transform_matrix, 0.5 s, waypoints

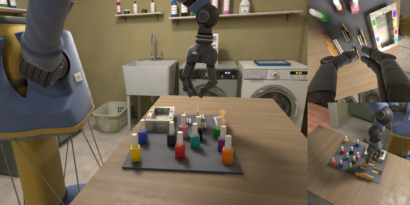R 681 -345 133, -10 7 -99, -82 55 12, 12, tips 0 -18 176, 15 17 178, -15 16 178. Base. Camera 506 -1176 348, 1 96 -29, 100 -2 -3
matrix: -0.558 -0.823 -0.100 0.681 -0.830 0.554 0.072 -0.345 -0.004 0.124 -0.992 0.133; gripper: 0.012; thumb: 0.000 -0.018 0.176; index: 0.015 0.017 0.178; middle: -0.015 0.016 0.178
base: 0.000 0.000 0.000

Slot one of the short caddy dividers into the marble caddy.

matrix: -0.218 -0.972 -0.084 0.704 -0.976 0.215 0.041 -0.300 -0.022 0.091 -0.996 0.080; middle: -0.015 0.017 0.178
